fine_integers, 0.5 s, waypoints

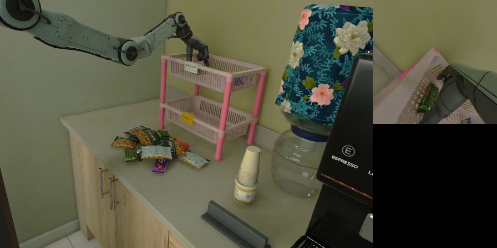R 916 -97 351, 4 -27 -96, 98 -19 9, 83, tips 20 -13 147, 19 125 148, 8 52 89, -13 48 80. Base. Camera -292 -818 632, 77 49 -40, 56 -82 8
91601,-9700,35052,22522,18277,-2071,8264,1951,-1306,14748,1944,12516,14832,817,5221,8941,-1331,4806,7951,0,0,0

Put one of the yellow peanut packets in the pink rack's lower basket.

89079,-9426,45642,22425,18164,-1870,8255,1967,-1332,14737,1975,12534,14814,819,5229,8929,-1333,4824,7936,-1,0,-2
